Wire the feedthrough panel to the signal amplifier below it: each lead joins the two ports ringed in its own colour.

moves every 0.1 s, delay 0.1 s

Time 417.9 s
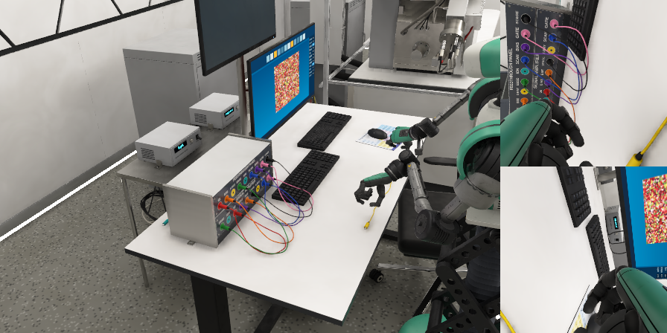C529 R650738710520580557408495540008t518530607i518564608m506543574r490540566l479539559e724640673 L591738602466576445586501449008t517470606i518436607m506457574r490460566l479461559e624711531

R515520507497505497500 L507519499496496501500e498496508
R508517504 L503514499499498500500e497498502
R503510501 L501508499
hold
hold
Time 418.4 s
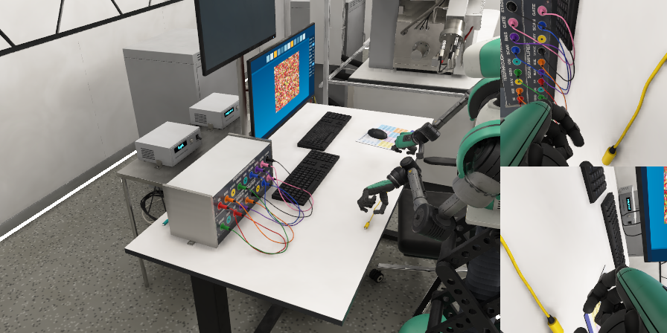C529 R656746713526581552411500545008t518530607i518564608m506543574r490540566l479539559e723643673 L594745602469573439589500455008t517470606i518436607m506457574r490460566l479461559e623709535

L500500500
hold
R500500500
L499500500
L498500499
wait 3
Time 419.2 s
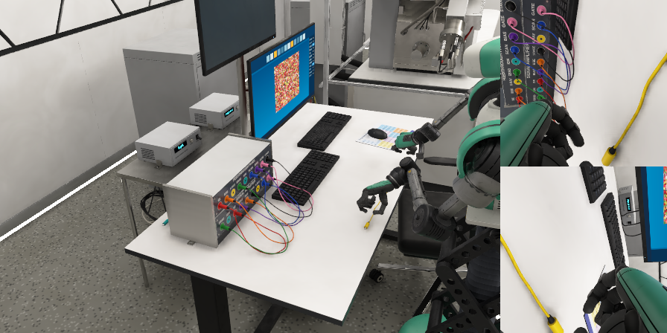C529 R656746713526581552411500545008t518530607i518564608m506543574r490540566l479539559e723643673 L593746601469573439589500455008t517470606i518436607m506457574r490460566l479461559e623709534

R499506498 L500505501500501500500e495498500
R498512495500501499500 L500512501500502500500e491496500
R498517493 L499517501500503500500e490496500
R499518493500501500500 L499518501500503500500e492496500
R500518495500501500500 L500516501e494497501
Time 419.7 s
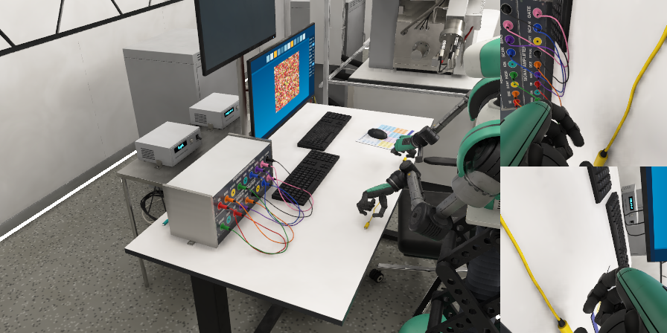C529 R655750711528581552411500546008t518530607i518564608m506543574r490540566l479539559e722647674 L593750602467573440588500452008t517470606i518436607m506457574r490460566l479461559e620708534

R499515497 L501513501e496498502
R500511499 L501511500e497498502
R500507499 L500507500e497497501
R500503500 L499503500e498498500
hold
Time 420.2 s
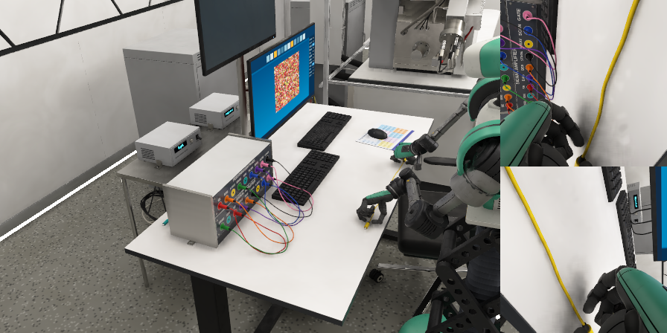C529 R655758710528581552412500547008t518530607i518564608m506543574r490540566l479539559e720653674 L593756602466573440587500451008t517470606i518437607m506457574r490460566l479461559e618707535

Li500500501
R499500500 Lt501500500
hold
hold
R499500500 Lt502500501
Li500499501
R499500500
R499500500
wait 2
R500501500 Li499498501
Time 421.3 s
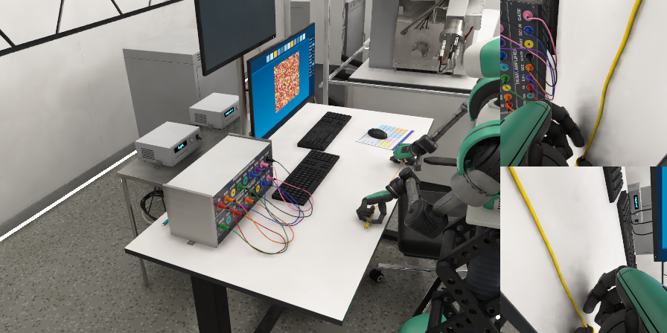C529 R655758710528581552412500547008t518530607i518564608m506543574r490540566l479539559e720654674 L593756602466573441587500451007t517469606i518437608m506457574r490460566l479461559e618706535

R500502500
R500503500
R500500500 L500500500500500500500
hold
Lt502501501
hold
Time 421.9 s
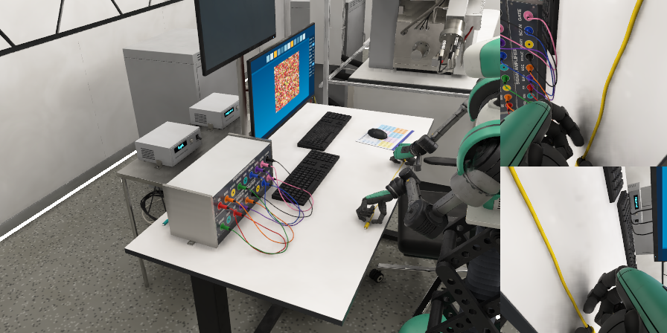C529 R655758710528581552412500547008t517531606i518563608m506543574r490540566l479539559e720654674 L593756602466573441587501451008t517470607i517436608m506457574r490460566l479461559e618706535

hold
Li500501500
Lt502500500
R500499501 L501500501i500501499
R501499503 Le496497503
R501500504 L502500501
R501501503 L502501501e496496503
R500501501
hold
